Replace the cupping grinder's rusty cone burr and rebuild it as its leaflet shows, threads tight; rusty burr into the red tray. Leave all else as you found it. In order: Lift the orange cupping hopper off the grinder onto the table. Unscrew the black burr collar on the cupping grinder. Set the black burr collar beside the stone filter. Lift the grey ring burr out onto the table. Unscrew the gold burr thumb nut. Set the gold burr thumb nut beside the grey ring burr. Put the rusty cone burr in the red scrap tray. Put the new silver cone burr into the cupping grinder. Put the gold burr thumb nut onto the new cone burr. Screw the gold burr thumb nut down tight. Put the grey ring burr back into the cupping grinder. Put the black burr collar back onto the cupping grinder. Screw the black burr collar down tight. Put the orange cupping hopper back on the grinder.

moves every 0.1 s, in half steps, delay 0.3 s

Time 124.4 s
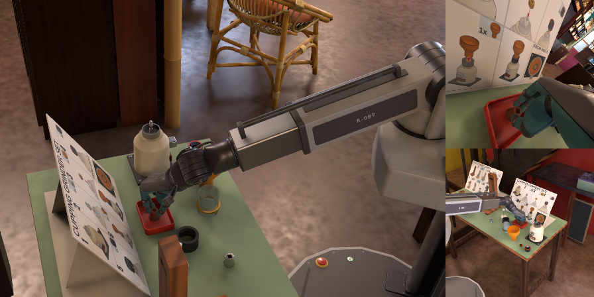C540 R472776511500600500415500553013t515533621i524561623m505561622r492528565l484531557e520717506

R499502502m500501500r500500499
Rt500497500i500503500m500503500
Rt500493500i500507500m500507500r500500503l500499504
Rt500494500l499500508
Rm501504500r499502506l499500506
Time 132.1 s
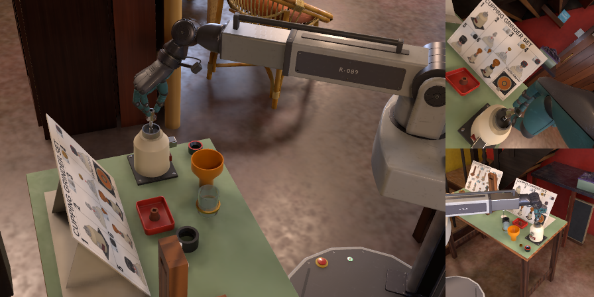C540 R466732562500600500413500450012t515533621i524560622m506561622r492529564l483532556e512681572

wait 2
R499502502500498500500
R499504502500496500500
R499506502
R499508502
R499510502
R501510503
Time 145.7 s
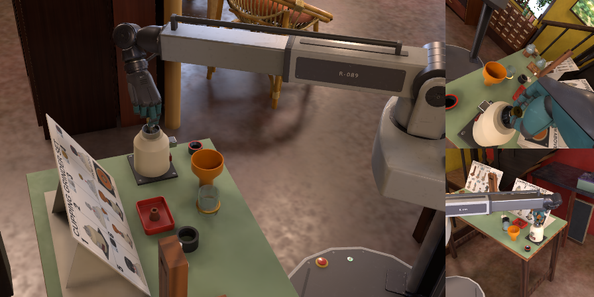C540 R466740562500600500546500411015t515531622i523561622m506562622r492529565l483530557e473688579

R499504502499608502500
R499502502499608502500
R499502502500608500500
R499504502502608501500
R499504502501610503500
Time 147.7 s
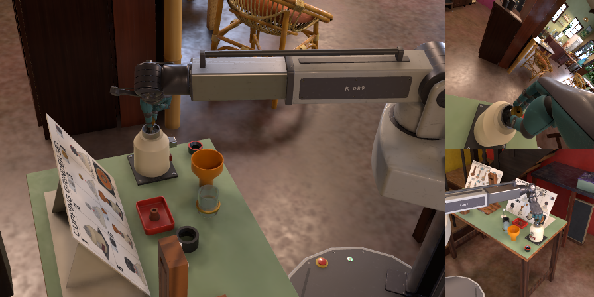C540 R465740562498600499517501599015t515531622i523561622m506562622r492529565l483530557e490687535

R502502501498536499500t501505499i500497500m500497499r500500499
Rt500499500i500501500m500501500r499500500l499500500
R500502500499498497500r499500500l499500500
R500502500499492497500i499501500m500501500r500500499l501500500
R499502502498474499500t500499500m500501500r501500500l501500500
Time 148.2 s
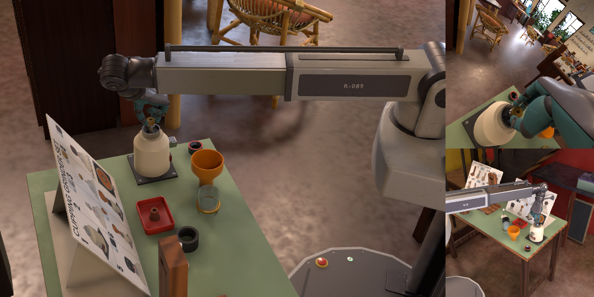C540 R465740562499600500576501565016t515531622i524562623m506562623r492529565l483530557e472688541

R499502502500452500500t500497500i500503500m500503500
R501500503500426500500t500494500i500508499m500508500r500500503l500500502
R501500503500408500500t500495500i501509499r500499505l500501508
R501498503502400501500t500498500i500505499m500504500r499502509l500500507
R500498500501398503500i500501500l500501509
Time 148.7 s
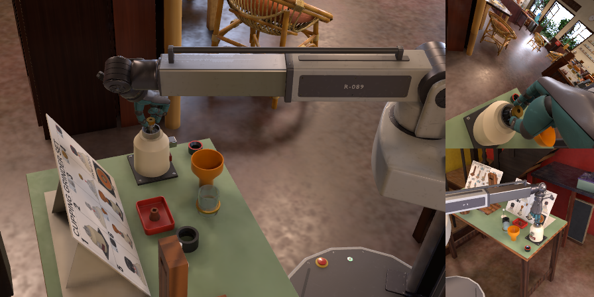C540 R465741562500600500563500578021t515528622i523565623m506565623r492528565l482530556e475688538

R500498500501398503500r500501504l500501505
R501498503501398503500r500501503l500502504
R501500503499396502500r500501503l500501502
R501500503499398502500l500501502
R499498502499398502500l500500502
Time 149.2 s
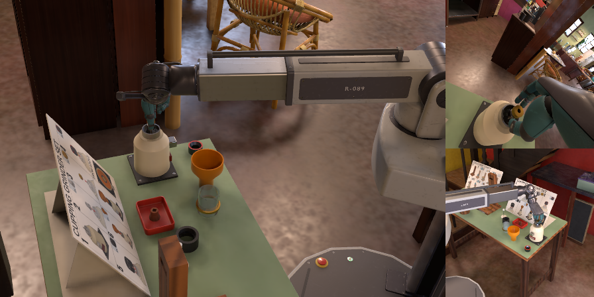C540 R465741562501600500477500597032t515524622i523572623m506571623r491530575l482531566e499688536

R499498502499398502500l500500502
R500498504498398503500
R500498504498398503500l500500501
R500498504498398503500
R498498503497398501500
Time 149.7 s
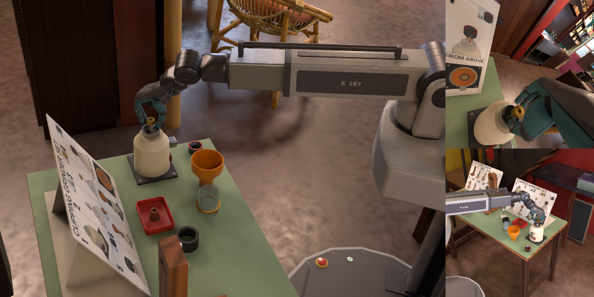C540 R465741561502600501407501537032t515524622i523571623m506571623r491531578l482532569e516688551

R498498503497398501500
R499498502497398501500
R499498502497398498500
R498498503497396498500t500502500m500498500
R498498503498396499500t500505500i500497500m500495500
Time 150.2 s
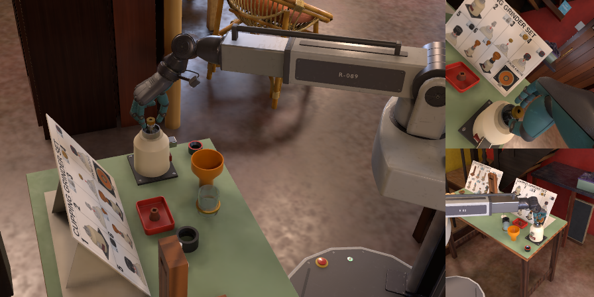C540 R465741562500600502415501447032t515524622i523571623m506571623r491531578l482532570e511688572

R501498503498398499500t500505500
R501498503499398497500t500505500m500495500
R499498502499400497500t500499500i500497500m500495500
R497498501499416497500t500499500m500495500
R497498501499438497500i500497500m500495500
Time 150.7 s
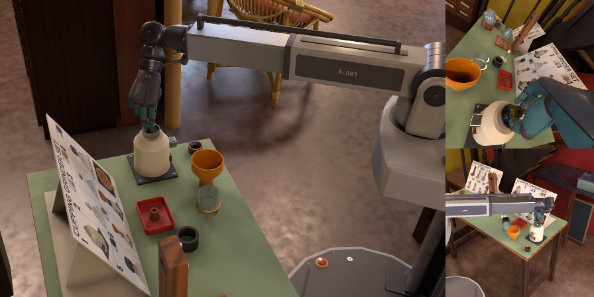C540 R466741562499600501494501400025t515528622i523569623m506567623r491531578l482532570e488688582

R501498503499466497500i500497501m500495500
Rm500500499
R501500503501498498500i500495500
Ri500494499m500501500
Ri500495499
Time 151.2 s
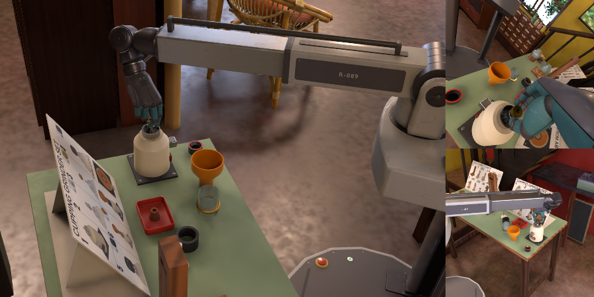C540 R465741562499600499557500418021t515527622i523565623m506561623r491531578l482532570e471688577

R499500502500504500500t500506499i500498500m500498500
R499500502500510500500t501512497i499495499m500495498r500499496l501500498
R501500503500528500500t501510497i499496499m500496498l502499496
R501500503500548500500t501511497i499494499m500495498r500499496
R499500502500572500500t502512496i499493498m500494497r500499496l502499496
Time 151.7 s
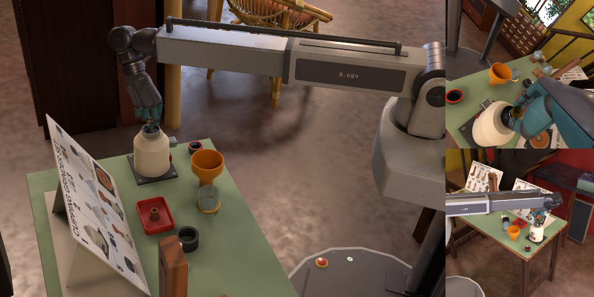C540 R465741562500600500557500418019t515528622i524561623m506562623r491531578l482532570e471688577

R499500502500592500500t502514495i499492498m500493497r500499496l501499496
R501498503499600502500t503516495i498491498r500499496l501499496
R501498503499602502500t503518494i498490498m499492497r500499496l501500496
R499500502499604502500t503519493m499491496r500499496
R499500502499604502500r500499496l500500498
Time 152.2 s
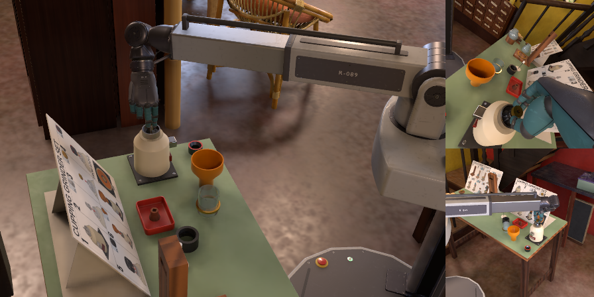C540 R465741562501600501507501400016t515530622i524561623m507561622r492530573l483531564e483688582

R501500503501602503500r500499496l500500498
R502500501501602503500
R501500503501602503500
R499500502502602501500r500500497l500501499
R499500502502604501500
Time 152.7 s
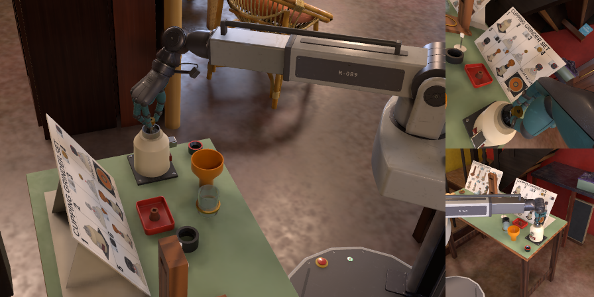C540 R465741562501600500423501436015t515530622i524560622m506561622r492528568l483530559e507688576

R502500501502602501500
R502500501502602501500
R499500502502604501500
R499500502502604501500
R499500502503602499500t504518493i498490497r500501498
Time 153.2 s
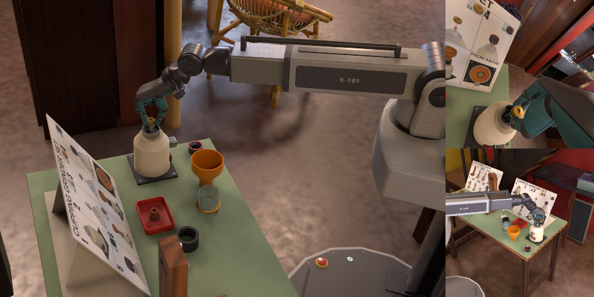C540 R465741562501600499403501525015t514531622i524561623m506562622r492528565l483531556e517688555

R499500502501602498500
R499498502501604498500
R499498502502602497500
R499500502502602497500
R500498500501604498500
